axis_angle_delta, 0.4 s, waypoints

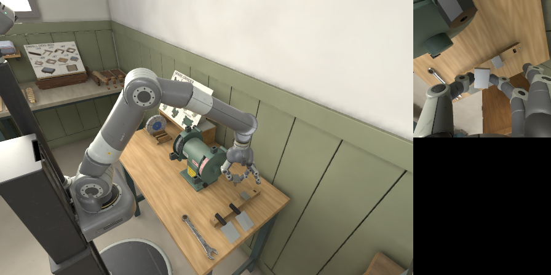R 582 -221 183, -1 -5 -100, 85 -53 1, 28, tips 0 -28 176, 30 95 176, 0 24 178, -30 94 177. Base. Camera 34 -645 882, 52 62 -58, 79 -61 5

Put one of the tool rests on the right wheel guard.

position: -8.2 3.3 4.8; rotation: 0.00 -0.03 -1.00 26.0; gripper: 1.4; thumb: 0.0 1.2 -0.3; index: 0.0 0.0 0.0; middle: 0.0 -1.8 -0.6; ring: 0.0 0.0 0.0
base: 0.0 0.0 0.0
